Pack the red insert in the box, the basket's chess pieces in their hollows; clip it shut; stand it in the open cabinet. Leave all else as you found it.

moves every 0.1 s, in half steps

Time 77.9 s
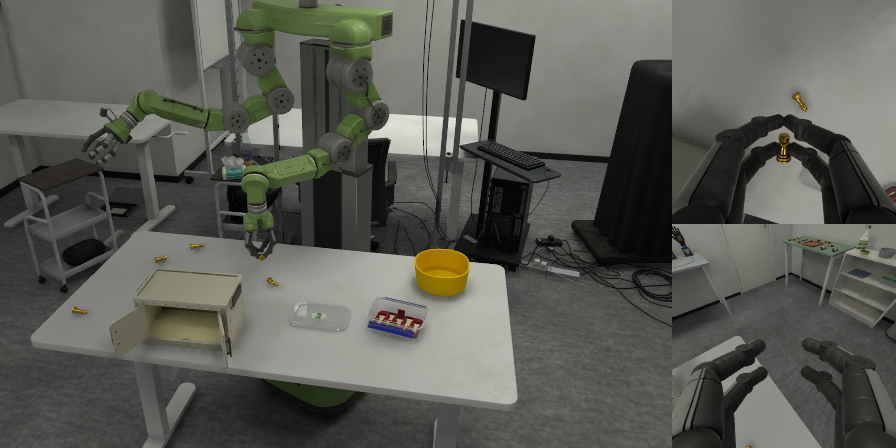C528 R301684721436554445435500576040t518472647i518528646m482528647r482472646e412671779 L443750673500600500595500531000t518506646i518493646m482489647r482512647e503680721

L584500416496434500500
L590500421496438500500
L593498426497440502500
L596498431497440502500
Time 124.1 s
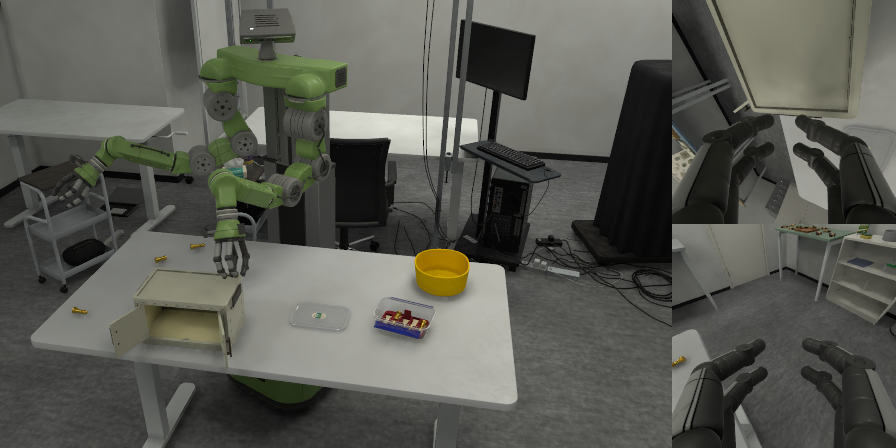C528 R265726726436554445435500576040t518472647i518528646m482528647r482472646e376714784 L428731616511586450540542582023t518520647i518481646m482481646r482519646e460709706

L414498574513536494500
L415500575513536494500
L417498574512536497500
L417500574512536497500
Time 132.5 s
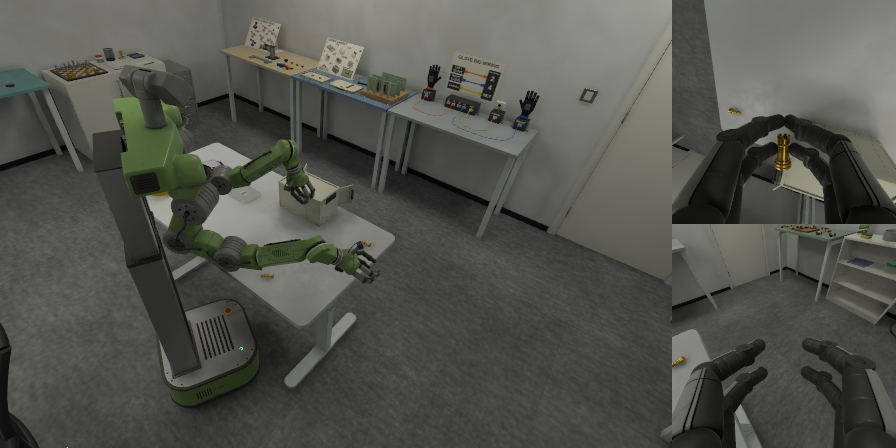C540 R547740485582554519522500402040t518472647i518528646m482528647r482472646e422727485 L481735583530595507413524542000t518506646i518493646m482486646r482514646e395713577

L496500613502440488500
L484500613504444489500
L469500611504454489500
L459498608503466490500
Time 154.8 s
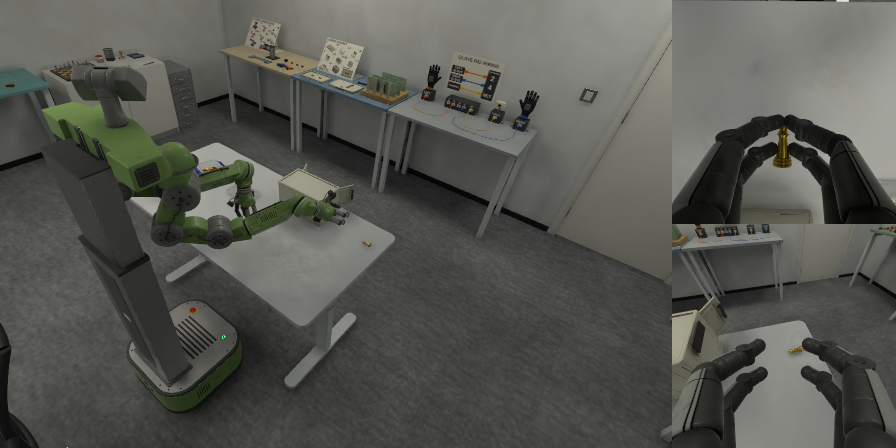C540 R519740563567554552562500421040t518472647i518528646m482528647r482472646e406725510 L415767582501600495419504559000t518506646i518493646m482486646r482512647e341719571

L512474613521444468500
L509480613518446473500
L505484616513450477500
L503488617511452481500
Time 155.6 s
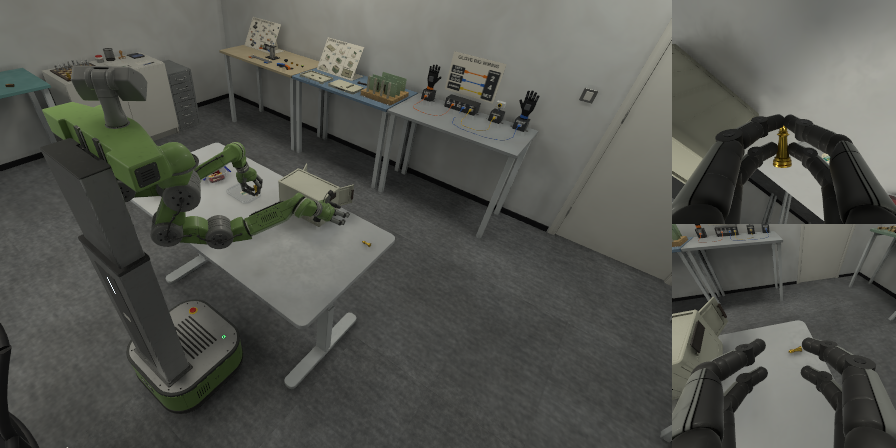C540 R519740563567554552562500421040t518472647i518528646m482528647r482472646e406725510 L417761631526594522404528494000t518506646i518493646m482486646r482512647e336724580

L472496613507452479500
L462498612505454480500
L454498610503456479500
L447498606501458478500
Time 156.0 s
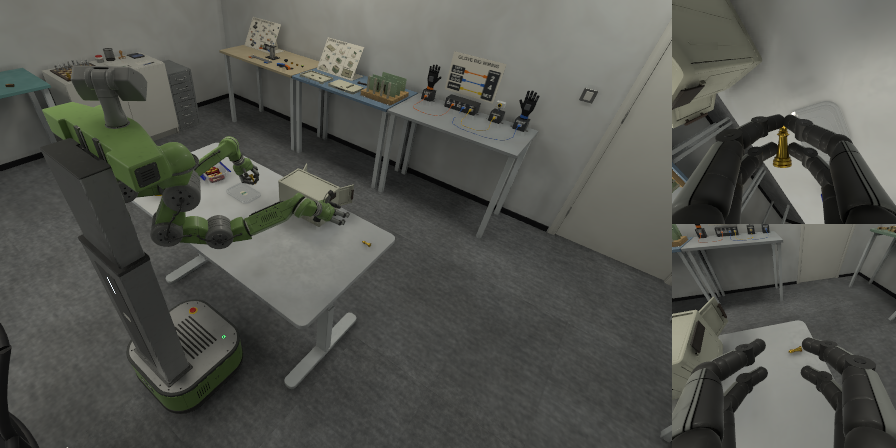C540 R519740563567554552562500421040t518472647i518528646m482528647r482472646e406725510 L409761654530589533416542465000t518506646i518493646m482486646r482512647e333726585

L442498603499458477500
L435500599499460477500
L431502597501458478500
L425504591499456477500
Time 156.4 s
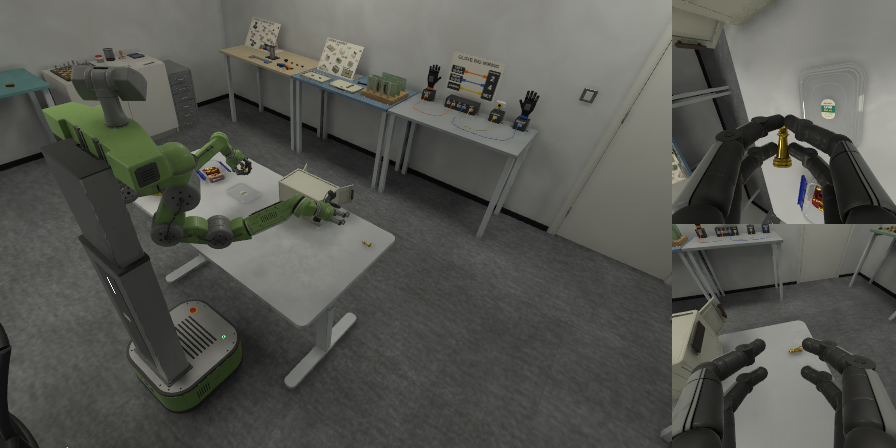C540 R519740563567554552562500421040t518472647i518528646m482528647r482472646e406725510 L396761674533584542437553443000t518506646i518493646m482486646r482512647e328728590

L418506584495454472500
L409506575490454469500
L404508567488452465500
L398510562486450464500
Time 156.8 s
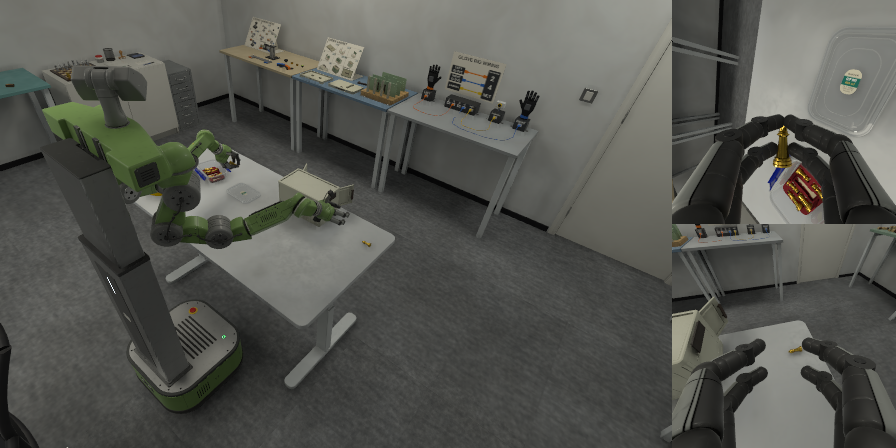C540 R519740563567554552562500421040t518472647i518528646m482528647r482472646e406725510 L378762690537580547473558423000t518506646i518493646m482486646r482512647e322729593

L394512557485450466500
L399514553482450467500
L409520552477450468500
L422524548467450470500
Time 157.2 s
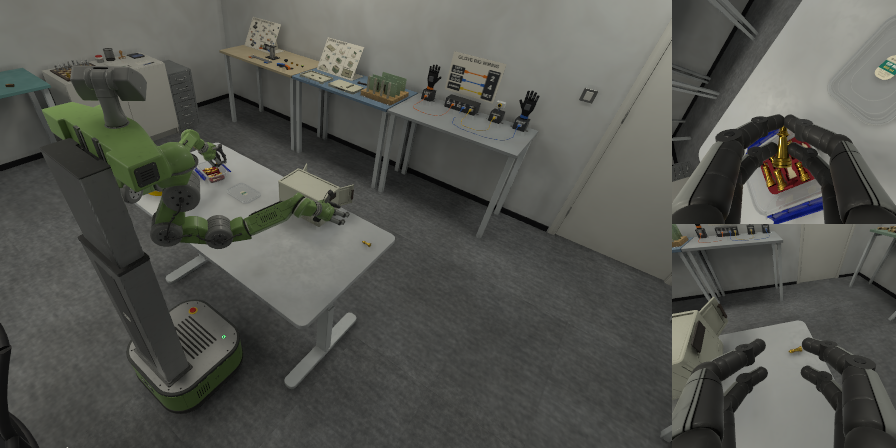C540 R519740563567554552562500421040t518472647i518528646m482528647r482472646e406725510 L358766701539578549515547413000t518506646i518493646m482486646r482512647e315729596

L431524544459452470500
Re502498501 L434526543457450471500e484486565
L437528542457452471500
L447524537462458474500
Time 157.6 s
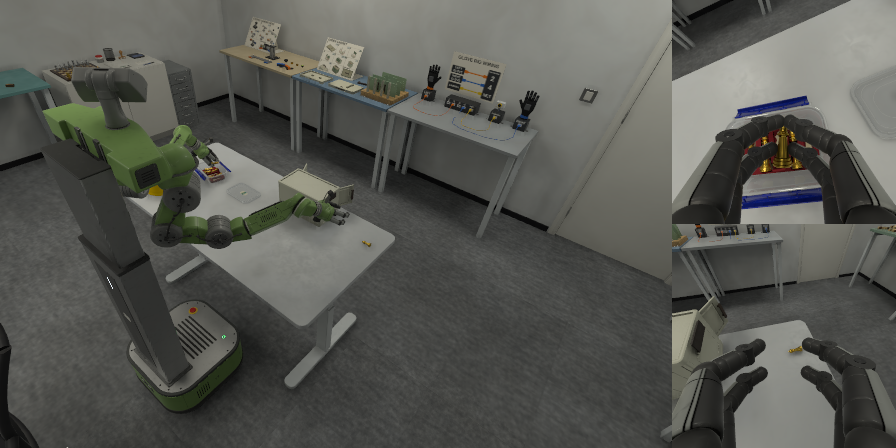C540 R519740563566554552562500421040t518472647i518528646m482528647r482472646e406725510 L347772709541583538548516414000t518506646i518493646m482486646r482512647e312726608

L459516527471468481500
L477510512484482488500
L490502501495492497500
hold
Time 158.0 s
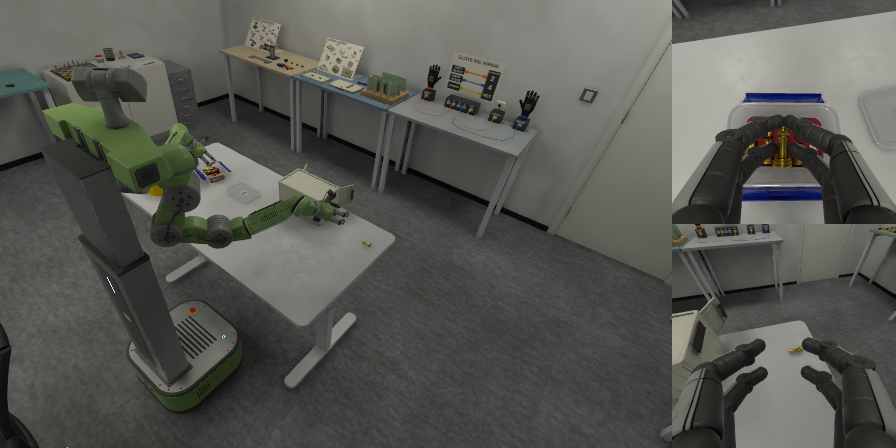C540 R519740564567554552562500421040t518472647i518528646m482528647r482472646e406725510 L341774712544584533561499421000t518506646i518493646m482486646r482512647e310722614

hold
hold
hold
Re500490500 L501514498503500495500e498500496
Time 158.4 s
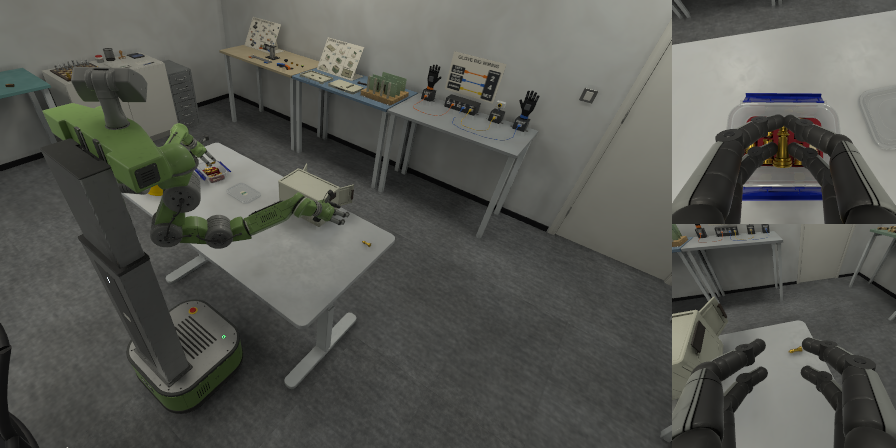C540 R519740563567554552562500421040t518472647i518528646m482528647r482472646e406725510 L342774712543584534561500421000t518506646i518493646m482486646r482512647e310722614

L503530499507500492500e496510491
Re500494500 L502544497506500494500e498520492
L502546497
L501540498
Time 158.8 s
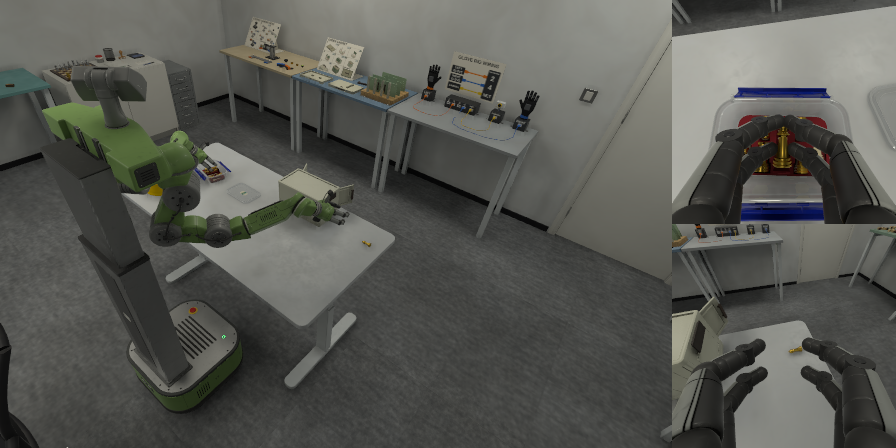C540 R519740563567554552562500421040t518472647i518528646m482528647r482472646e405724510 L342783712546581536561500421000t518506646i518493646m482486646r482512647e309725613

L498532499501498498500
L497522498
L498510496
L498502496
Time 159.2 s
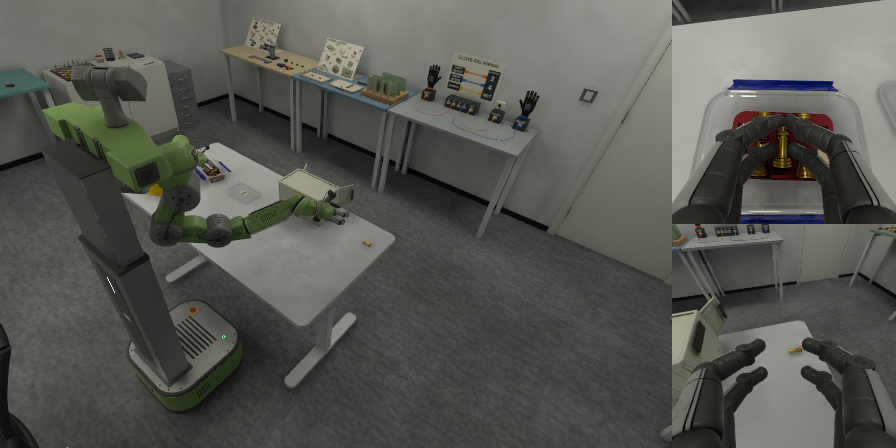C540 R519740564567554552562500421040t518472647i518528646m482528647r482472646e405724510 L342787712546581536562500422000t518506646i518493646m482486646r482512647e309727613

L498500496
Lt500501500i500500499m500503499r500497499
Lt500507501i500494501m500499500r500502500
Lt500510501i500490501m500497500r500505500
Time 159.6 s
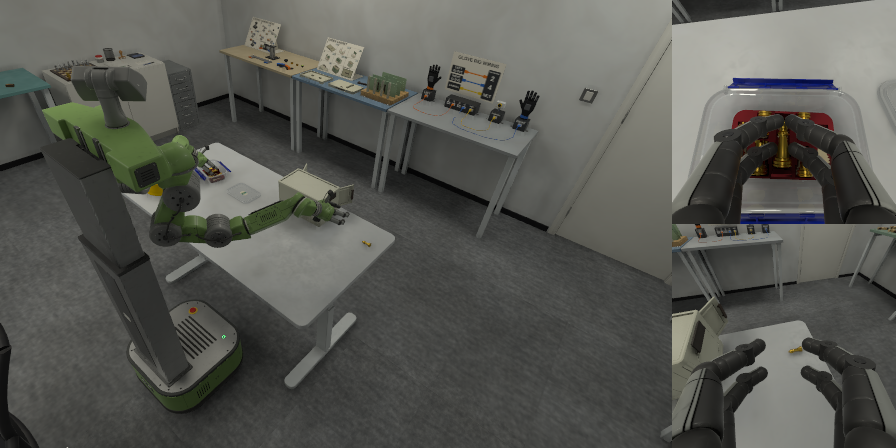C540 R519740563567554552562500421040t518472647i518528646m482528647r482472646e405724510 L342788712546581536562500422000t518508646i518492645m482485646r482513647e309727613

Lt500509501m500497500r500505500
hold
Lt500502500
L499498497
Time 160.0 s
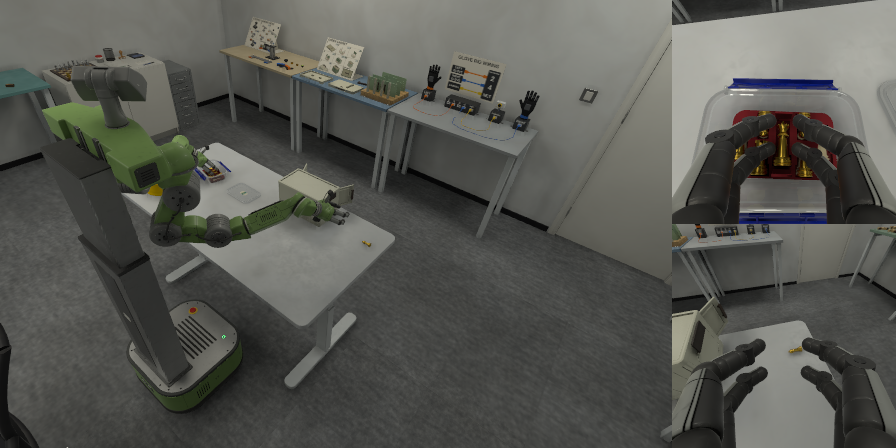C540 R519740563567554552562500421040t518472647i518528646m482528647r482472646e405724510 L342788712546581536562500422018t518517647i518483647m482483646r482517647e309727613

hold
hold
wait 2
L499498497
hold
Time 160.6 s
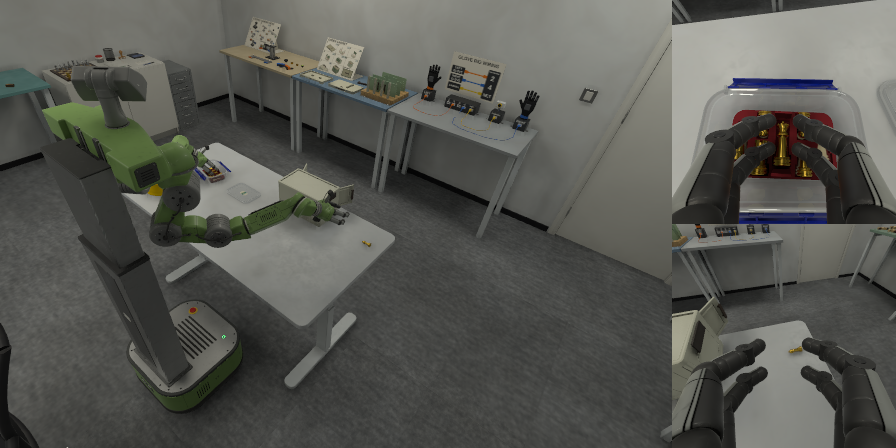C540 R519740563567554552562500421040t518472647i518528646m482528647r482472646e405724510 L342788712546581536562500422018t518517647i518483647m482483646r482517647e309727612

hold
hold
L499484497
L499466497
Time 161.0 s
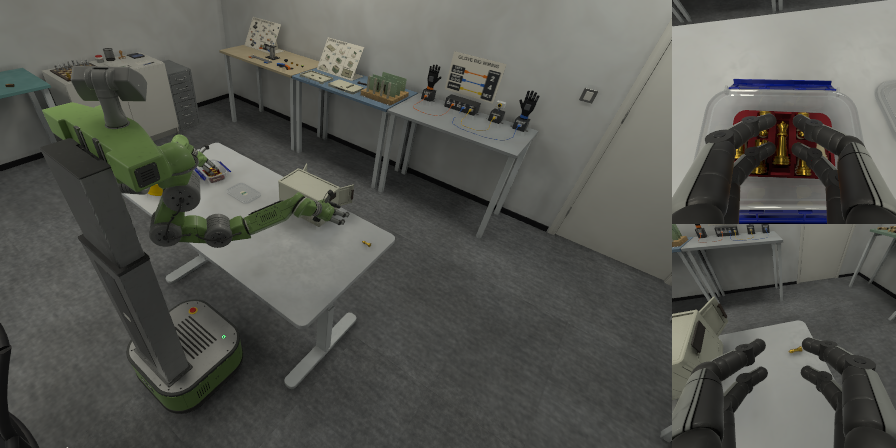C540 R519740563567554552562500421040t518472647i518528646m482528647r482472646e405724510 L342787712546581536562500422018t518517647i518483647m482483646r482517647e309727612

L499440497
L498424496t500503500i500497500m500498500r500502500
L491416495507490495500t500508500i500491500m500492500r500508500
L485420494514478492500t500510500i500489500m500490500r500510500
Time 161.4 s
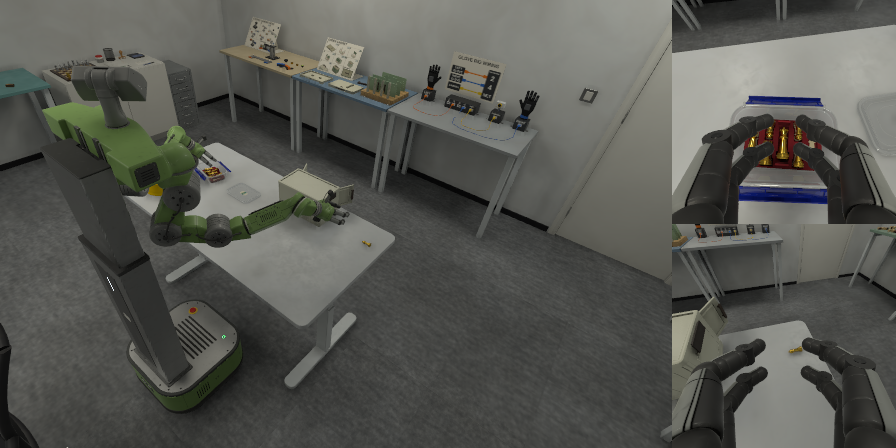C540 R519740564567554552562500421040t518472647i518528646m482528647r482472646e405724510 L341773712546580539564501423024t518520647i518481647m482481646r482519647e309724610

L481426489518470489500t500508500
L481426489519470488500m500495500
L480428491518470485500
L481428494518472485500
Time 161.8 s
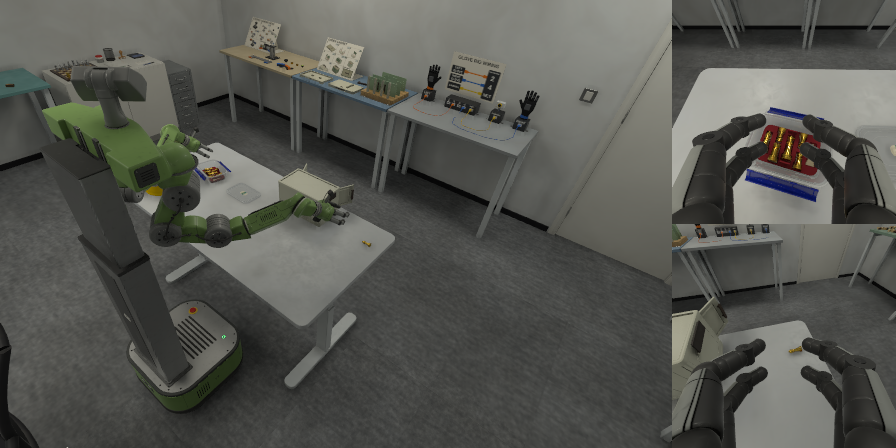C540 R519740563567554552562500421040t518472647i518528646m482528647r482472646e405724510 L337756710542568560581503441040t518528647i518472647m482472647r482528647e308726598

L482428492521472484500
L482430492521474484500
L483438493517478487500
L487450495513482489500
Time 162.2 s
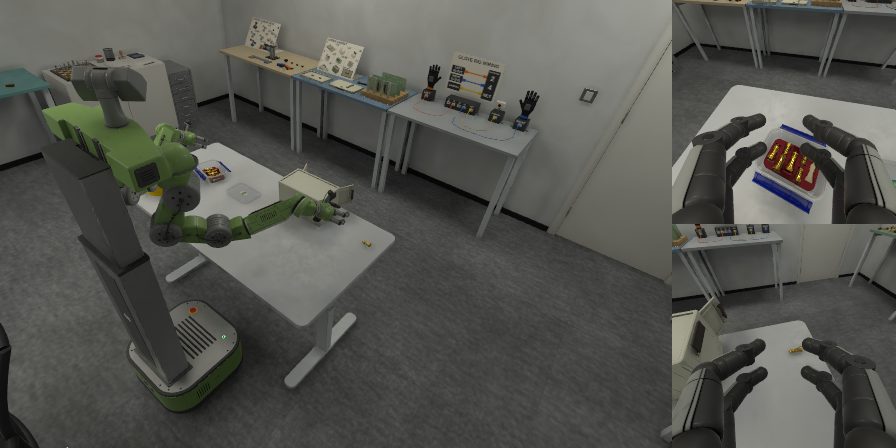C540 R519740563567554552562500421040t518472647i518528646m482528647r482472646e405724510 L333742709536556575590501456040t518528647i518472647m482472647r482528647e308727589

L493472496508490493500
hold
hold
hold
hold
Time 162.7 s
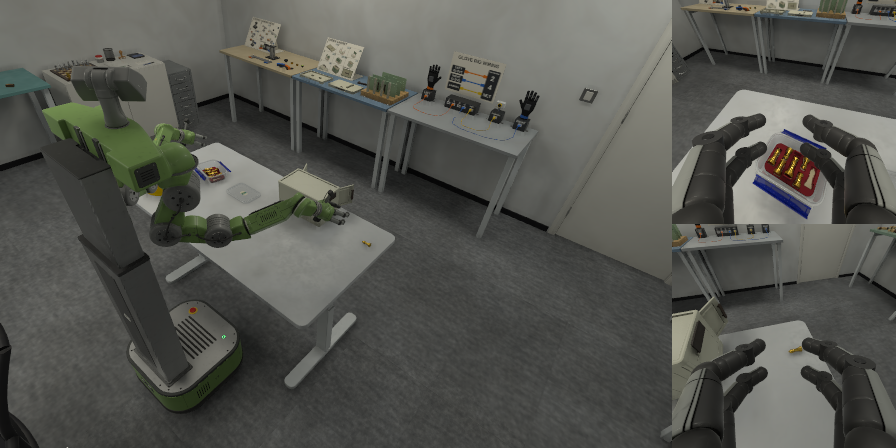C540 R519740563567554552562500421040t518472647i518528646m482528647r482472646e405724510 L332740709535553577591501458040t518528647i518472647m482472647r482528647e308727587

hold
B499497500
B497490500
B495478499
B492466499
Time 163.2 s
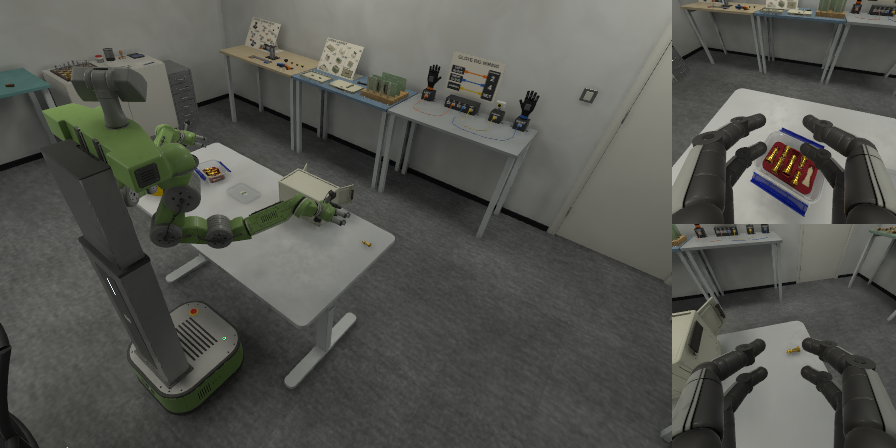C540 R521739561567554552561499421040t518472647i518528646m482528647r482472646e408724507 L334741707535553577591500458040t518528647i518472647m482472647r482528647e310727584

B489454498
B486446498
B485439498
B484436498
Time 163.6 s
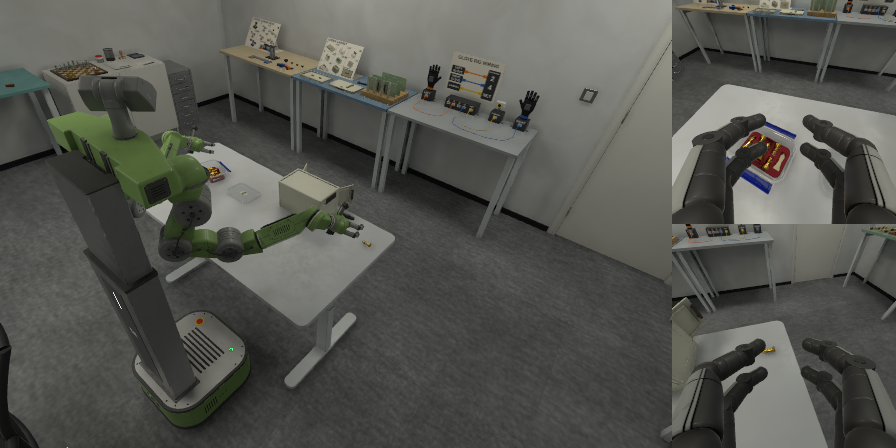C540 R535740542567554551561500421040t518472647i518528646m482528647r482472646e421724489 L349739689535553577591501458040t518528647i518472647m482472647r482528647e324727566

B484433498
B484435498
B485437498
B486442498
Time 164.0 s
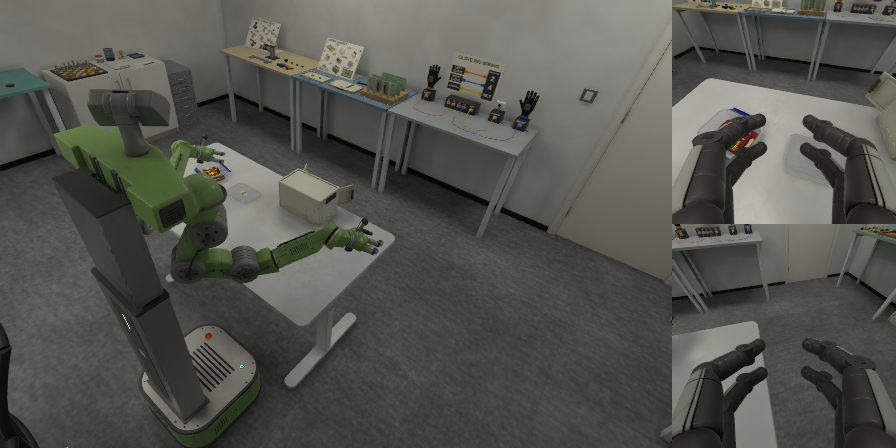C540 R552740519567554551561500420040t518472647i518528646m482528647r482472646e438724467 L367740667536553577590501457040t518528647i518472647m482472647r482528647e341727545

B488450499
B490460499
B492471499
B495483499
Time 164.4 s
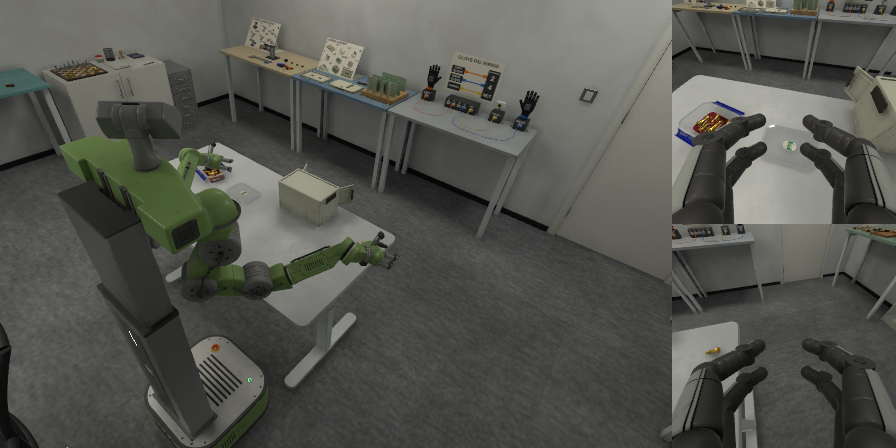C540 R564740504567554551560500420040t518472647i518528646m482528647r482472646e449724453 L379739652536553577590501457040t518528647i518472647m482472647r482528647e352727531

B498493500
B499496504
B498494509
B496489514
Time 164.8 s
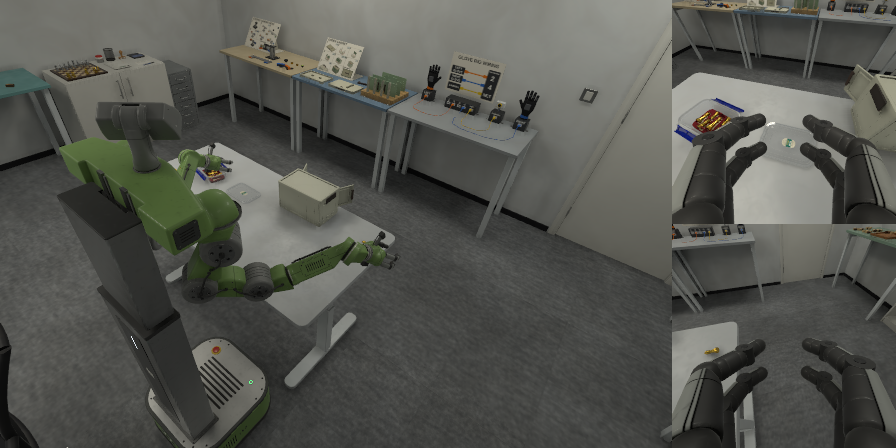C540 R564740504567554551561500421040t518472647i518528646m482528647r482472646e450724451 L379740652536553577591500458040t518528647i518472647m482472647r482528647e353727528

B495483519
B493478524
B492474530
B490471534
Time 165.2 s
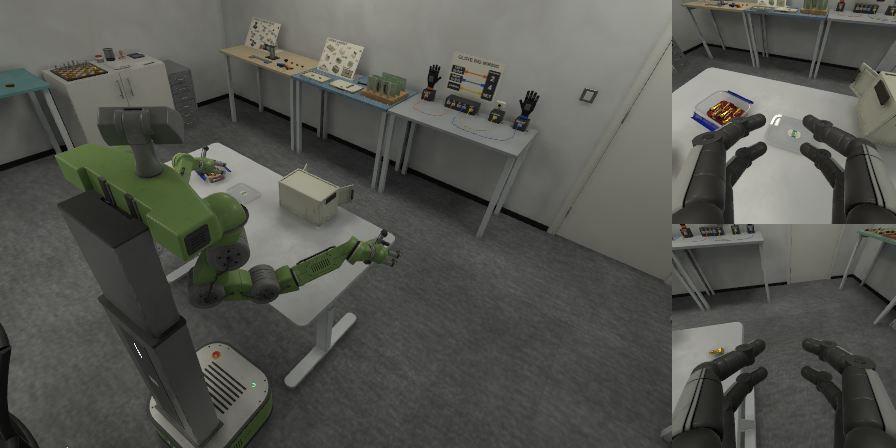C540 R566740509563554556566500425040t518472647i518528646m482528647r482472646e456724448 L371740643530553579593501464040t518528647i518472647m482472647r482528647e353727519

B490467540
B488462544
B487458549
B486454553
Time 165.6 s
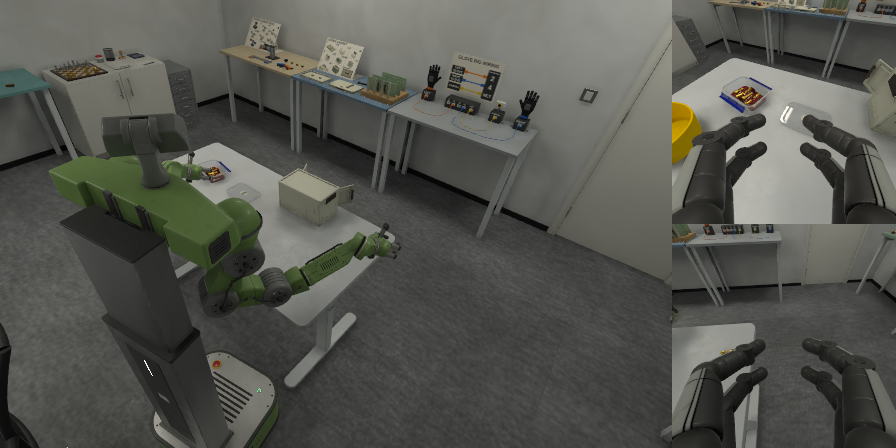C540 R567740519556554563575499434040t518472647i518528646m482528647r482472646e465724445 L357740629521553582597500476040t518528647i518472647m482472647r482528647e355727503

B486451558
B485447561
B484444565
B483441568
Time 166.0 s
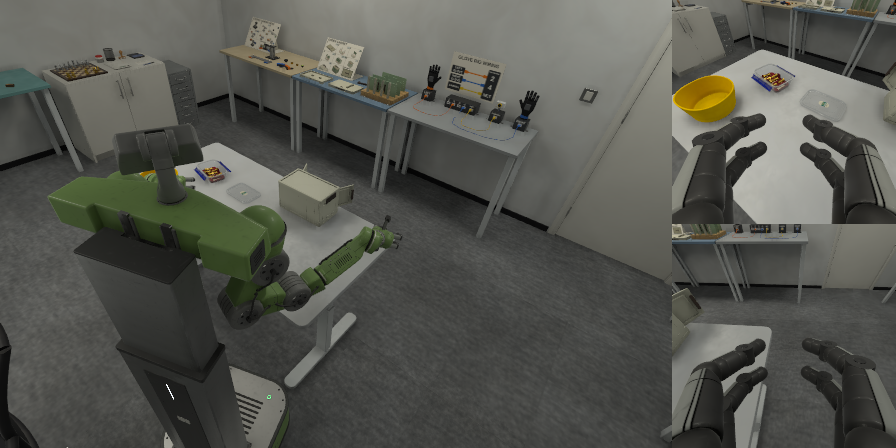C540 R568740533544554572585500448040t518472647i518528646m482528647r482472646e480724443 L342740605506553584600500493040t518528647i518472647m482472647r482528647e362727481

B482438572
B482435575
B482432578
B481430581
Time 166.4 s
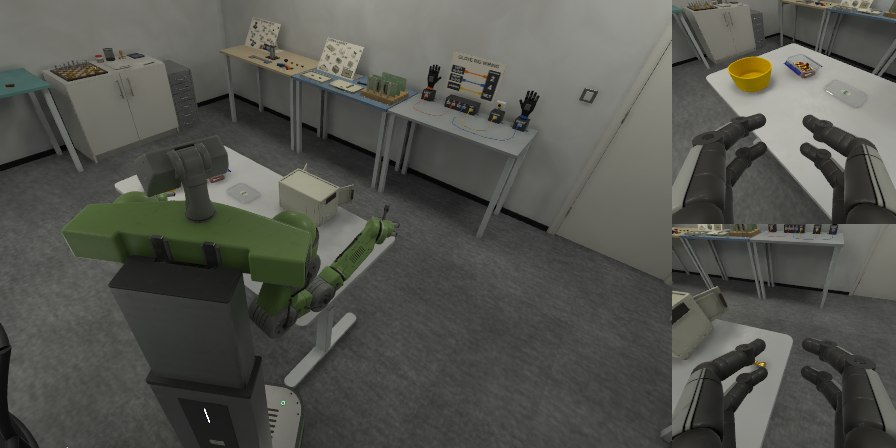C540 R565739549529554580594500467040t518472647i518528646m482528647r482472646e498724443 L329740572488553584599500514040t518528647i518472647m482472647r482528647e374727456

B480429583
B480427585
B480426586
B480424588
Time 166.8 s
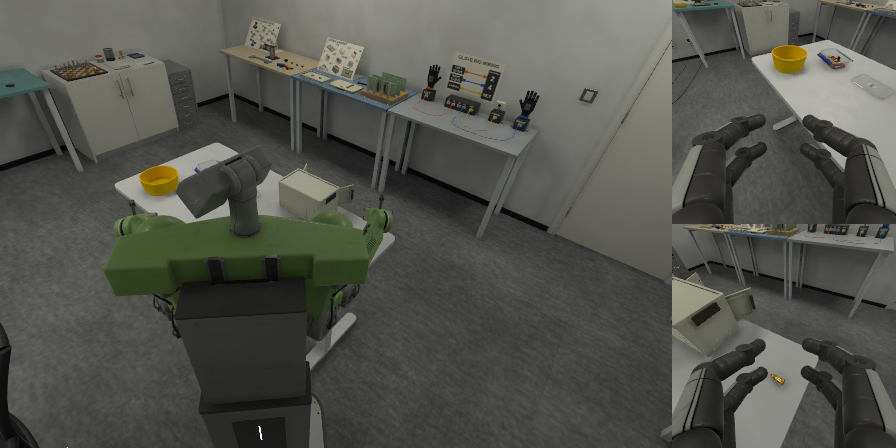C540 R559739565511554584599500487040t518472647i518528646m482528647r482472646e518724448 L324740538471553580594500534040t518528647i518472647m482472647r482528647e395727431

B480423589
B480422589
B480422590
B479422590
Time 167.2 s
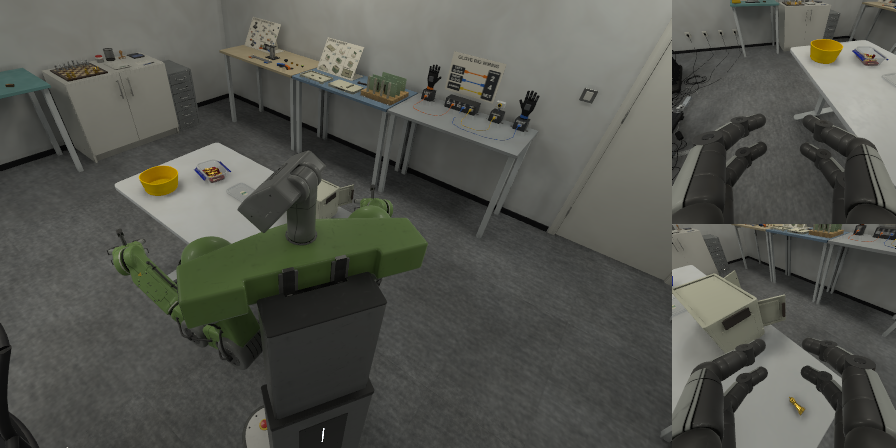C540 R546740584487554583599500515040t518472647i518528646m482528647r482472646e537724459 L328740492450553568581500559040t518528647i518472647m482472647r482528647e422727411

B479422590
B480423589
B480424589
B480425587
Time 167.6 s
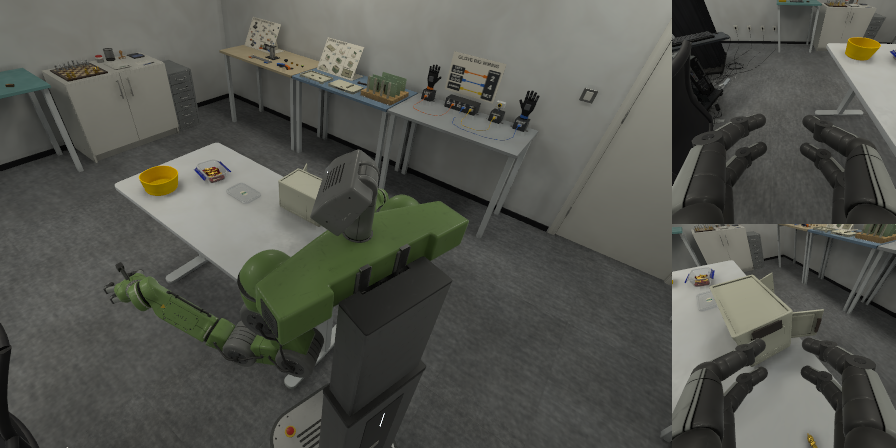C540 R530739597466554578592500540040t518472647i518528646m482528647r482472646e553724474 L342740452434553553563500578040t518528647i518472647m482472647r482528647e454727398

B480426585
B481427584
B481430581
B481431579
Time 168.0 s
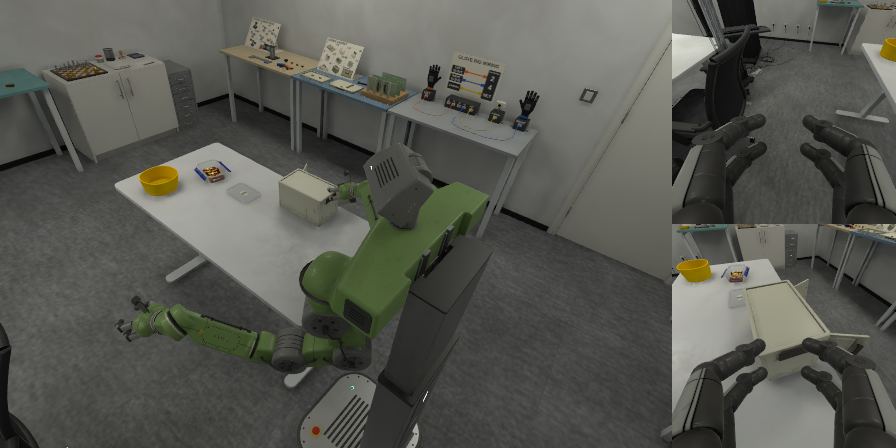C540 R513740605449554567580500560040t518472647i518528646m482528647r482472646e564724491 L364740420423553536543500590040t518528647i518472647m482472647r482528647e486727394

B481434577
B482437574
B483440570
B484442567
